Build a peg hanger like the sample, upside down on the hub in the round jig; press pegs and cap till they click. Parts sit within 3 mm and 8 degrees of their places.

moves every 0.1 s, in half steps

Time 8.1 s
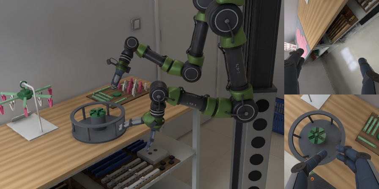C524 R448679682457590511510493599020t500481646i512518647m488518647e554662680 L480693567429571499571571500126t500575645i512426647m488426647e590661566

B510481575
B509482572
B509483568
B508484563
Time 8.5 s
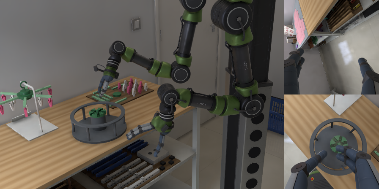C524 R435679659456590502489493599020t500481646i512518647m488518647e538662679 L489693553431571485569571515126t500575645i512426647m488426647e597661575

B507485558
B506487553
B506488547
B505489541
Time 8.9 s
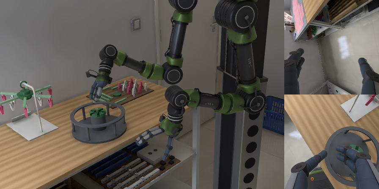C524 R429679643456590496476493597020t500481646i512518647m488518647e527662677 L497693546434571475566571524126t500575645i512426647m488426647e602661583

B504491535
B504493529
B503494522
B502496516
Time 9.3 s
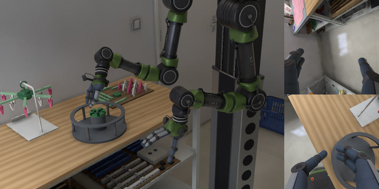C524 R425679632456590492467493594020t500481646i512518647m488518647e521662674 L503693541436571469564571530126t500575645i512426647m488426647e603661588

B501498509
hold
hold
hold
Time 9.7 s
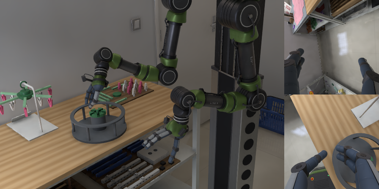C524 R425679630456590491466493594020t500481646i512518647m488518647e520662674 L504693540436571469563571531126t500575645i512426647m488426647e604661589

R502502500 L502502500
R502514500e498514500 L502514500e498514500
R502532500e500532500 L502532500e498532500
R502550500e500548500 L502550500e500548500
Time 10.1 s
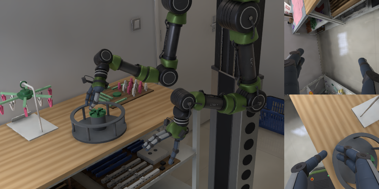C524 R425682630457590491466493594020t500481646i512518647m488518647e520664674 L504696540437571469564571531126t500575645i512426647m488426647e604662589

R502562500e502556500 L502562500e502556500
R502564500e502558500 L502564502e502558500
R502558502e500558500 L502560502e500558500
R502542502e496554500 L502544502e496556498
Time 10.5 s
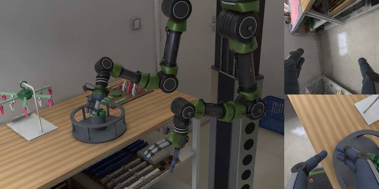C524 R425692630457590491466493594020t500481646i512518647m488518647e520673674 L504705540436571469563571531126t500575645i512426647m488426647e604671589

hold
hold
hold
hold
R502492524501492506500 L502500500
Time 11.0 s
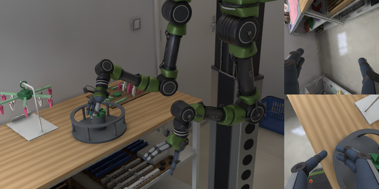C524 R425694630456590491466493594020t500481646i512518647m488518647e520677674 L504707540437571469563571531126t500575645i512426647m488426647e604676589

R499484550505482513500
R497482590512468521500
R496488620519456530500
R496496642529450535500
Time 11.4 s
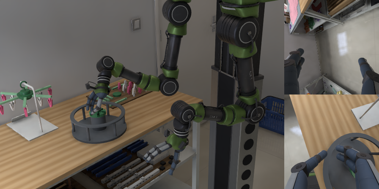C524 R424692641449586489455485588020t500481646i512518647m488518647e522678676 L504708540436571469563571531126t500575645i512426647m488426647e604676589

R495502654537448538500
R495506658546450541500
R495508660554452541500
R497512660563456538500
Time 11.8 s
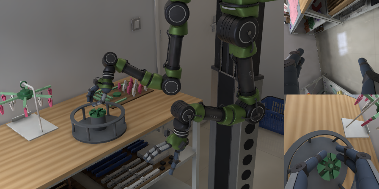C524 R423692666435575490439456566020t500481646i512518647m488518647e527678678 L504707540436571469563571531126t500575645i512426647m488426647e604676589

R495512660569460531500
R495516660572462519500
R493520660576464505500
R491526660575464491500
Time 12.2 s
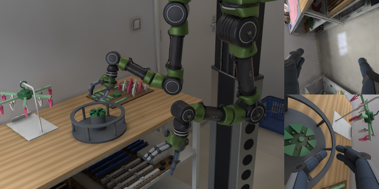C524 R421695691426567500436429531020t500481646i512518647m488518647e529678679 L504707540436571469563571531126t500575645i512426647m488426647e603676589

R491530658574464479500
R491532658569464469500
R489532658564462460500
R489534658555458449500
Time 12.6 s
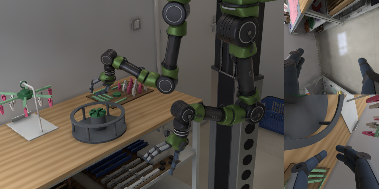C524 R420700716434574512425434490020t500481646i512518647m488518647e520677683 L504708540436571469563571531126t500575645i512426647m488426647e603676589

R487536657546452438500
R485538657529448424500
R483538657514444415500
R483538653502444416500
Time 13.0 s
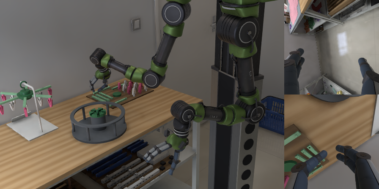C524 R418707740460591512415469458020t500481646i512518647m488518647e501671692 L504708540436571469563571531126t500575645i512426647m488426647e604676589

R486540645495444423500
R492540624490450439500
R497540596490460455500
R498528560493474473500
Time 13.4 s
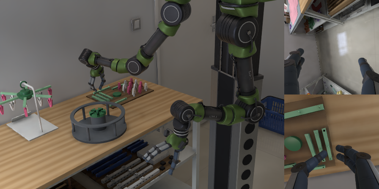C524 R416715761494600501424497436020t500481646i512518647m488518647e482657707 L503707541437571469564571531126t500575645i512426647m488426647e604676589

hold
hold
hold
R502498500
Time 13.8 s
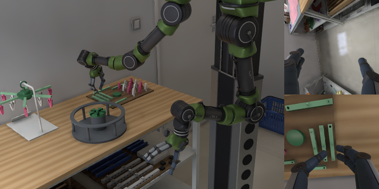C524 R416717764500600500428500431020t500481646i512518647m488518647e478653710 L504708540437571469563571531126t500575645i512426647m488426647e604676589

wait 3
R502498498
R502498496
hold
hold
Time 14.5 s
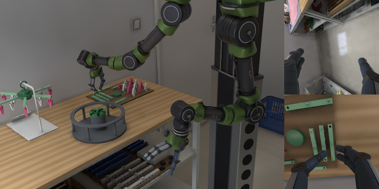C524 R416717764500600500428500431020t500481646i512518647m488518647e478653710 L504707540437571469563571531126t500575645i512426647m488426647e604676589

R502496498
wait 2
R498520496
R496542496
R496564496
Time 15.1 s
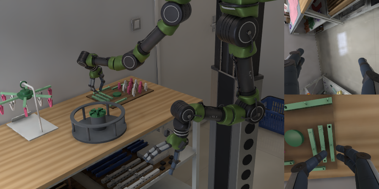C524 R416719764500600500428500431020t500481646i512518647m488518647e478652710 L504707540437571469563571531126t500575645i512426647m488426647e604676589

R498570496
R500562498
R502548498
R502528498
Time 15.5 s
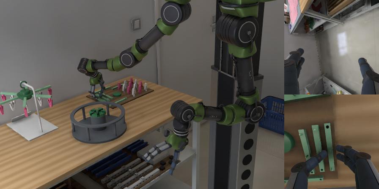C524 R415730763500600500428500431020t500481646i512518647m488518647e475649711 L503707540437571469564571531126t500575645i512426647m488426647e604676589

hold
R498502496
R497500492
R493498489
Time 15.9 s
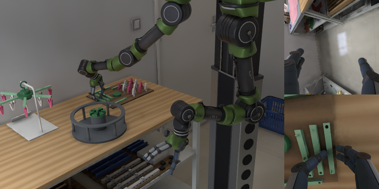C524 R415732763500600500428500431020t500481646i512518647m488518647e474648711 L504707540437571469563571531126t500575645i512426647m488426647e604676589

R493498489
hold
hold
R504496500
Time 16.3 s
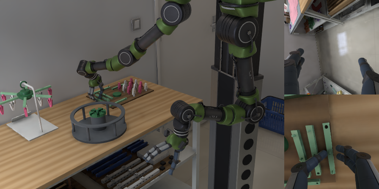C524 R413732762500600500428500431020t500481646i512518647m488518647e473647711 L504708540437571469564571531126t500575645i512426647m488426647e604676589

R508496505
R510500505
R508504505
R506506501
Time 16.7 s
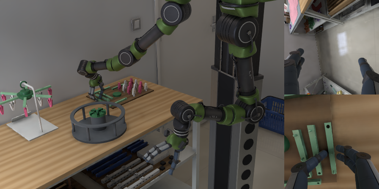C524 R414732763500600500428500431020t500481646i512518647m488518647e473648711 L504707540437571469563571531126t500575645i512426647m488426647e604676589

R504504500
hold
Rt500499500
hold
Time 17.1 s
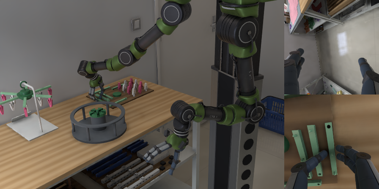C524 R414733763500600500428500431020t500481645i512518647m488518647e473647712 L504708540437571469563571531126t500575645i512426647m488426647e604676589

hold
Rt500504500i500495500m500495500
hold
Rt500505500i500495500m500495500
Rt500505500i500495500m500495500
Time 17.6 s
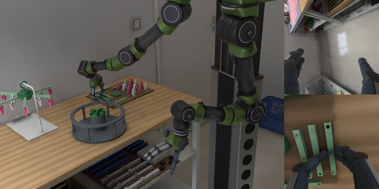C524 R415732763500600500427500431014t500483646i512514647m488514647e473647712 L504707540436571469563571531126t500575645i512426647m488426647e604676589

Rt500506500i500495500m500495500
Rt500501500i500494500m500499500
Rt500504498i500498499m500497499
Rt500508496i500496497m500495497
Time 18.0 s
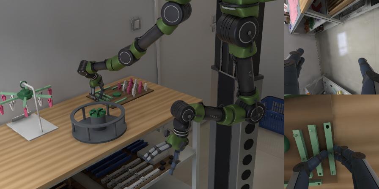C524 R415732763500600500427500431011t500483646i512511648m488512647e473647712 L504708540436571469563571531126t500575645i512426647m488426647e604676589

R500490498
R502468498i500496498m500495498
R501444488500494500500t500507498i500495498
R501426466502486502500
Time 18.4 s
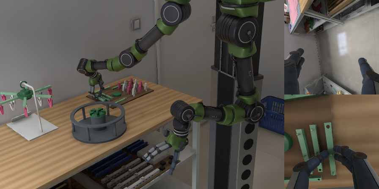C524 R414728762500600500428500430010t500485645i512512646m488512647e475649711 L503707540437571469564571531126t500575645i512426647m488426647e604676589

R502418434504472502500
R501414402506460503500
R502416378506448503500
R501418361506442503500
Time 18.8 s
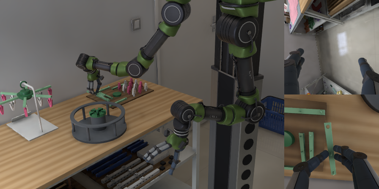C524 R413715748498600503445501416010t500485645i512512646m488512647e484660700 L504707540437571468563571531126t500575645i512426647m488426647e604676589

R500422355508440503500
R500424353508438503500
R500430353508438503500
R501438349508436503500
